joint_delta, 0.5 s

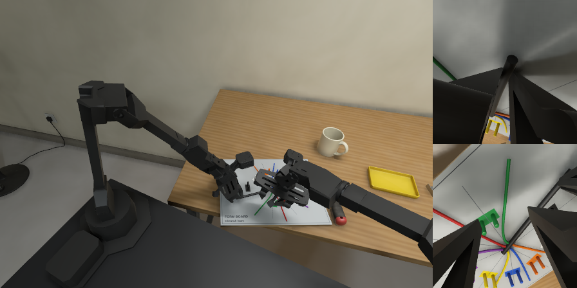R joints 66 40 64 -3 59 64, 307 66 883, 16 25 -96, -7 97 24, 40. L joints 45 12 133 72 11 -71, 318 162 828, 24 -50 -83, 76 63 -16, 7. Camera -133 36 1511, 65 31 -69, 44 -90 0

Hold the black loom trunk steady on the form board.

R524555403501580676500 L500500499494500508493
